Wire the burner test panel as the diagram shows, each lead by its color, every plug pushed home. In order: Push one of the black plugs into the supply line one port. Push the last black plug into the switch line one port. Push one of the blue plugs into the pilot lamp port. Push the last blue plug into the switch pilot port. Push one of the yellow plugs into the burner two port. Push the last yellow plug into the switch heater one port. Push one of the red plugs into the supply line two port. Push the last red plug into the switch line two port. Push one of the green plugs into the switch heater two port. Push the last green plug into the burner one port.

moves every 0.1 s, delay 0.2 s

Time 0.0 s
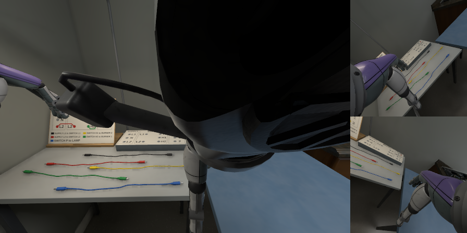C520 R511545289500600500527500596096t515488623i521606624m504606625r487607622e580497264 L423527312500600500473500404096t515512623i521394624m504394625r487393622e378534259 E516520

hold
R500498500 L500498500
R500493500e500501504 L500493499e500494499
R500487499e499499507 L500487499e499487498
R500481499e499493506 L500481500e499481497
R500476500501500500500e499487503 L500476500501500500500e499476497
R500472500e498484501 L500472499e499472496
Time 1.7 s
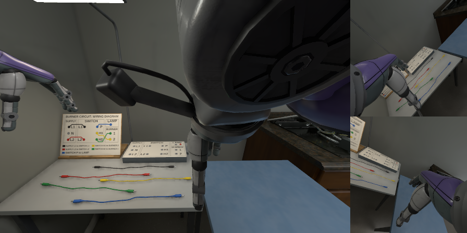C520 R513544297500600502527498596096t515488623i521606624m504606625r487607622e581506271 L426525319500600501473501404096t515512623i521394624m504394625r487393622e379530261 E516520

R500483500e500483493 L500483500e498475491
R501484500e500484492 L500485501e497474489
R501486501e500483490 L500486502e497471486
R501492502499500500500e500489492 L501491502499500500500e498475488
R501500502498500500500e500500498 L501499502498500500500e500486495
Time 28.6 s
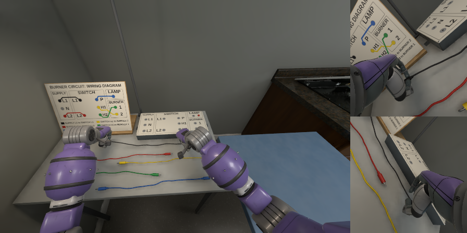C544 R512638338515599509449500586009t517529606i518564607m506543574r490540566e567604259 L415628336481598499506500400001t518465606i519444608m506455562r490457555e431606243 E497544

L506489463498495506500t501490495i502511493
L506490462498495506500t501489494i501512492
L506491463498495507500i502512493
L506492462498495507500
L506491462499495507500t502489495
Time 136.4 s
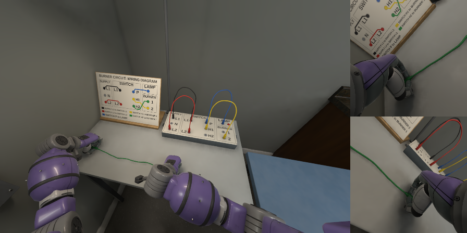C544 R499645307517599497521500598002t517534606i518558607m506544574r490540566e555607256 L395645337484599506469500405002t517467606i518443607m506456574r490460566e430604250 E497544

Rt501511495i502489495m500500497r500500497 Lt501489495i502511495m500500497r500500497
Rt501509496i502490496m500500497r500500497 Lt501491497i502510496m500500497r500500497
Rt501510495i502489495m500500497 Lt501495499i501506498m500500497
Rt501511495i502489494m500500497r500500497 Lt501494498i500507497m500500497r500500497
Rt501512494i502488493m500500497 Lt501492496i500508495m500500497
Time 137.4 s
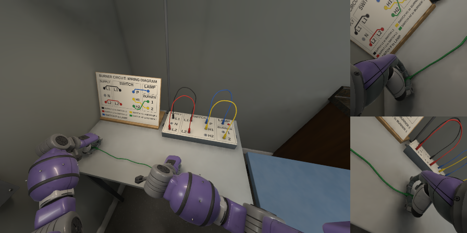C544 R499645307517599497521500598000t516536605i525555607m506544564r490541557e555607256 L395645337484599506469500405000t518465605i519444607m506456564r490458557e430604250 E497544

R495476505500506500500t504508496i495493495m500501499r500501499 L505470499500494500500t500495498i501505497r500499499
R494469508500509500500t504504498i494496497 L511461497500489500500t500496499m500499499e501502496
R494463511501511501500r500501499e467501498 L516456496500487499500e503502498
R499460512501512503500t503505498e456505479 L521455496500486498500t501494497i501507496e502501501
R510464510502512505500t502507497e466504475 L530462497500488496500t501492496i501508495e502500502
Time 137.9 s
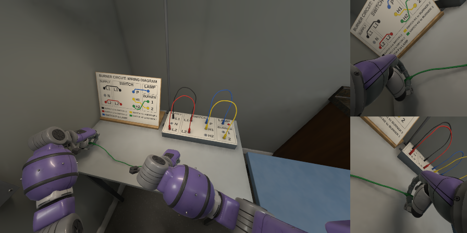C544 R496631310515599496533499594000t518535606i519556608m506545562r490543556e546607258 L399629336483599503483501401001t517465606i519444607m506455562r490457556e431605249 E497544

R521470509504510507500t501509496i501493496e486502484 L539472498500491493500t501491495i502509494e501500500
R533476509506508509500t501510495i502492495e512503492 L546482499500494490500t501489495i502510494e501501498
R541481508507506511500t501511495i502490494e529505493 L549489499500496489500t502488494i503511493e503502497
R544487506508504511500t500507497i501494496e539505490 L549493500500497489500e503502497
R546489505508503512500t500505498i500495497e542504485 L550493500501497489500i503513493e503502498
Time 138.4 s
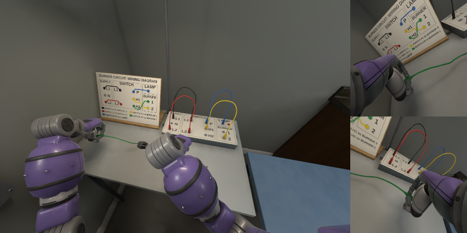C544 R506617315501600500548499588000t519535606i519556608m506545562r490543556e540608251 L418615335494600502498502400001t517465605i519444607m506455562r490457556e432605249 E497544

R546489505508503512500i501495497e539502480 L549493499501497489500e505502498
R545489505508503512500e535500477 L549494499501497489500e505501499
R546490505508503512500e534498474 L550494500501497488500e503500500
R546491505508503512500e531497473 L550494500501497488500e505501502
R546490506509503512500e528495472 L549493500501497489500e503500504
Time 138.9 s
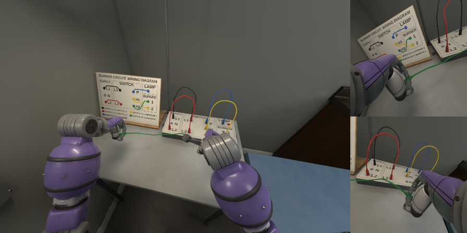C544 R532610319477596517554498584001t519535606i519557608m506545562r490543556e564610240 L449611335516599504506503400000t518465606i519444608m506455562r490457556e434606248 E497544

R546490506508503513500e526494472 L550493499501497489500e501499505
R544491506508502513500 L549493499501497489500e502498505
R541493508508501513500 L549494500501497488500e501498507
R536495511507499513500 L548494500501497488500e504498508
R532497514506497513500i501494497 L549494499501497489500e505498510
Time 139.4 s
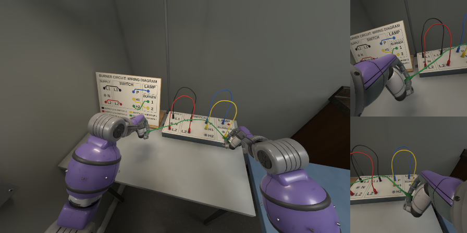C544 R555604323455584531557500582001t519535606i519557608m506545562r490543556e577606226 L476607335535593507512503401000t518465606i519444608m506455562r490457556e436606251 E497544

R524499516506495512500 L550493500501497489500e504496513
R516502518505492512500 L549494500501497489500e502494515
R510502520504490512500 L549494500501497488500e503493516
R505504521504489511500t500507497i501493496 L548496501501496488500e505494516
R502505522504488510500t501509496i502491495 L548498504502495486500e506494515
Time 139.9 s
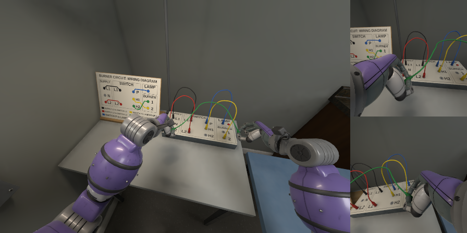C544 R566603332434568531546504589001t519535606i519556608m506545562r490543556e585602227 L504604335553584512519502402000t518465606i519444608m506455562r490457556e438603258 E497544

R502506522504489510500t501510495i502490494 L543500508504495484500e505495512
R502505522503489510500t501511494i502489493 L534503512505494483500t501488495i503513491e503497507
R501506522503488510500t501512494i502488493 L527506514505494483500e509503498
R502505522504488510500t501511495i502489494 L523507516506494483500e517508490
R502506522504489510500t500510495 L522508517506493483500e524510485
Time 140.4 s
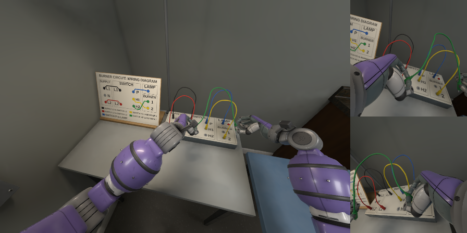C544 R567605344416551518524505597000t519535606i519556608m506545562r490543556e589600240 L526603340572565523529501404000t518465606i519444608m506455562r490457556e442602263 E497544

R501507521503489510500t501512494i500489493 L521508517506493483500
R500510520503489509500t501513493i501487492 L520509517506493484500
R498516518503491508500 L520516516505493486500e533506485
R496520515502493507500 L520523515505494487500e530502490
R494524508501496503500i501487492 L515529511503496492500e521499496
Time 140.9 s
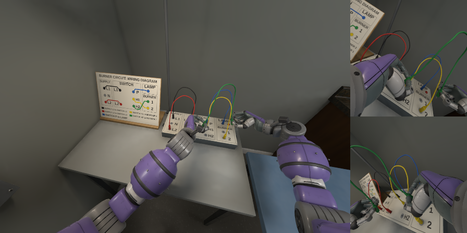C544 R567609354407536504505501600000t518536606i520556608m506545562r490543556e587597256 L538607348584541536539501408000t518465606i519444608m506455562r490457556e454605257 E497544

R493526504500498501500 L510531507e514498501
R492526501 L507529505501499499500e510498502
R494520500 L505523504e508498502
R497511500t502511494i502488493 L503513502
R499504500t502507497i502492496 Lt501490496i503512492
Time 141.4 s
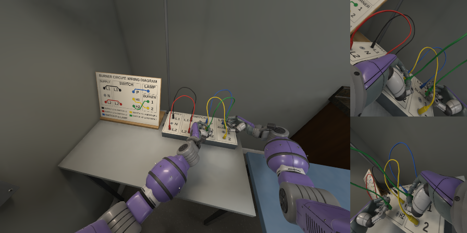C544 R563622357405530499499500600000t517536606i518556608m506545562r490543556e582594267 L545622353586530541543501410000t518465606i519444608m506455562r490457556e465605256 E497544

Rt502506497i500494496 Lt500494498i502508494
Lt500496499i502507495
Rt502506497
hold
hold
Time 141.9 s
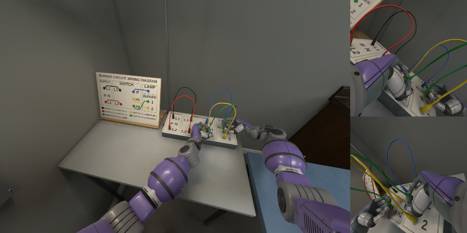C544 R563623357405531499499500600000t517536606i519556608m506545562r490543556e582595267 L545623353586531541543500410001t517466607i519444608m506455562r490457556e466605256 E497544

R500499501
hold
hold
hold
hold
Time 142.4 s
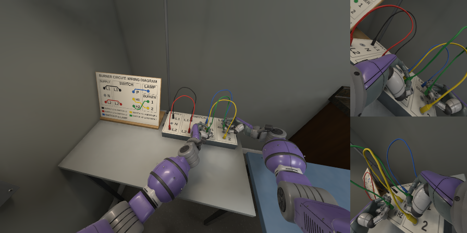C544 R563623357405531499499500600000t517535606i519557608m506545562r490543556e582594267 L545623353586531541543500410002t517466607i520444607m506455562r490457556e466604256 E497544

hold
hold
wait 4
R501501499 L500500497499500500500
R501502499 L500501495498500500500e493500502
R500502499 L499503497e493500504
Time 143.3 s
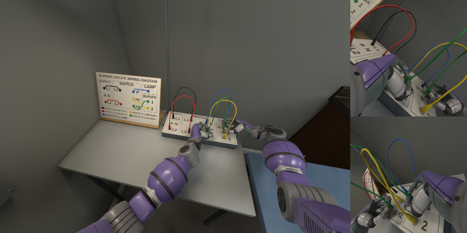C544 R563623357405531499499500600000t517535606i519557608m506545562r490543556e582594267 L545623353586531541544500410002t517466607i520444607m506455562r490457556e466604256 E497544

R500501499501499500500 L499503500e496499504
R500503499 L500504500e498499503
R500503500500500500500 L501503500t501494497i500506496e498499503
R500504500 L500504500e498499503
R500504500 L500504500e498499503
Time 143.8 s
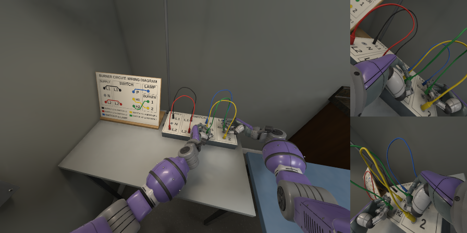C544 R563624356405531498498499600000t517535606i519557608m506545562r490543556e582594268 L545624352586531541543499410002t517466607i520444607m506455562r490457556e463604257 E497544

R500504500 L500505500e498499503
R500506500 L499506500e498499503
R502504500500500499500 L497505500499500501500t500493497i501507496e494499505
R505503500500500497500t500507497i501493496 L495505499498500503500t500492497i502508495e491498506
R507502500500500496500t500508496i502491495 L495504499498500503500t500491496i502509494e490499506
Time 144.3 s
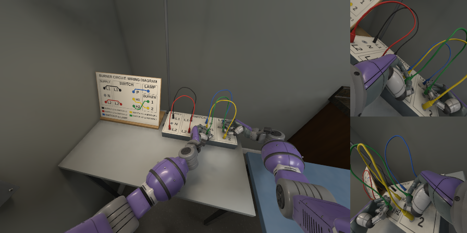C544 R563626357405531498498499600000t518535606i519557608m506545562r490543556e582594269 L545626352586531541543499410001t519466606i519444607m506455562r490457556e462604260 E497544

R507502500500500495500t500510495 L495504499498499504500t499489496i502510494e491499505
R504503500500500492500t500511494i502489493 L497505499496500508500t499488495i502512493
R502503500500500489500t500513494i501488493 L498507499495500511500t499487494i502513492
R501504500500500492500t500514493i502486492 L499507499496500508500t499488494i503513491
L499507499
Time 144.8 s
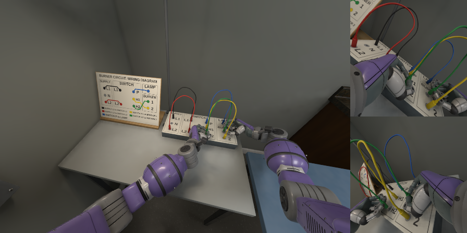C544 R566627357409542498498499600001t518535606i519557608m506545562r490543556e584594267 L543626352582542539544499410001t520465606i519444608m506455562r490457556e457601264 E497544

Rt500514492
hold
R501501500
hold
hold
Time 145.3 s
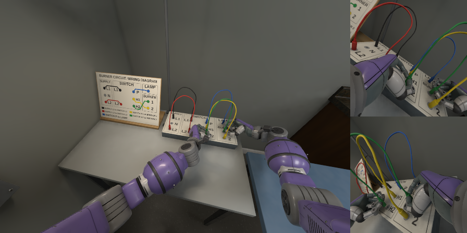C544 R566628356411545499498499600000t517535606i519556609m506545562r490543556e584594266 L543627352581545539544499410001t521465606i519444608m506455562r490457556e457601265 E497544

hold
L499501499
L500496499t497489494
L501492500500500499500
L502490500501500497500t497490495i502512492
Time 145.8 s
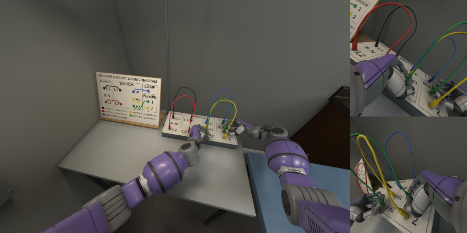C544 R566628356411545499498499600000t517535606i519556609m506545562r490543556e584594266 L543626352580546538544499410001t520465606i519444608m506455562r490457556e457601265 E497544

L502494500502500496500t497494498i502509495
L503497501503500495500t499496499i501507495
L503499501503500494500
L503500500502500494500
L502500500502500495500e502501496
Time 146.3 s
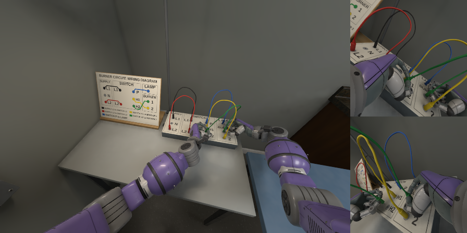C544 R566628356411545499498499600001t517535606i519556609m506545562r490543556e584594266 L544623352583538540544499410001t516466607i520444608m506455562r490457556e458602263 E497544

L502499500503500495500e501500499
hold
hold
hold
hold
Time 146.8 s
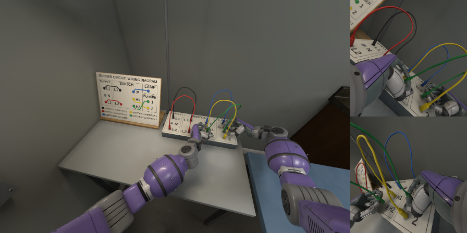C544 R566628356411545499498499600000t517535606i519556609m506545562r490543556e584594266 L545622352586531541543499410002t516466607i520444608m506455562r490457556e458602262 E497544

hold
hold
hold
hold
hold
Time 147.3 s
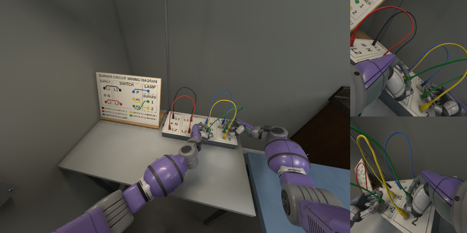C544 R566628356411545499498499600000t517535606i519556609m506545562r490543556e584594266 L545622352586531541544499410002t516466607i520444608m506455562r490457556e458603262 E497544

hold
hold
hold
L499504500495500498500
L499507500492500496500
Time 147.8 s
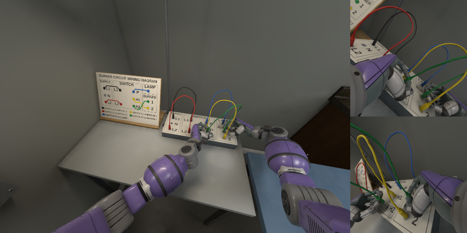C544 R566628356411545499498499600000t517535606i519556609m506545562r490543556e584594266 L545622352586531541544499410002t516466607i520444608m506455562r490457556e458603262 E497544

L499507501494500497500t502494498i500507496
L500505501
L500504500
L500505500
L500505500
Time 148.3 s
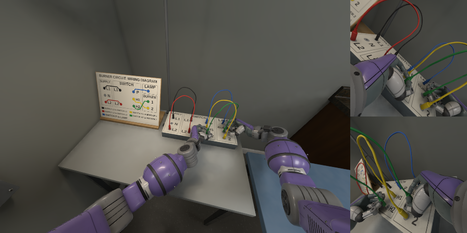C544 R566628356411545499498499600000t517535606i519556609m506545562r490543556e584594266 L545625352587531539543490410002t518466607i519444608m506455562r490457556e458602263 E497544

L500505500
L498505500499500503500
L495505500497500506500t500492497i502508495
L496505500495501509500t500491496i502510494
L498506500494501510500t499490495i502511493
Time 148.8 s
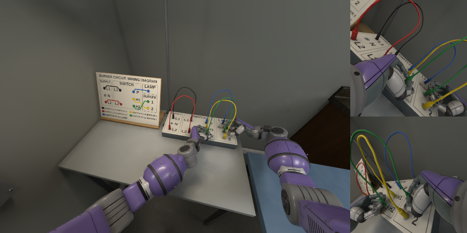C544 R566628356411545499498499600000t517535606i519556609m506545562r490543556e584594266 L544627352586535538543490410001t519466607i519444607m506455562r490457555e457602264 E497544

L499505499496501508500t499489494i502512492
L499505499t499487494i502513492
Li499512492
hold
hold
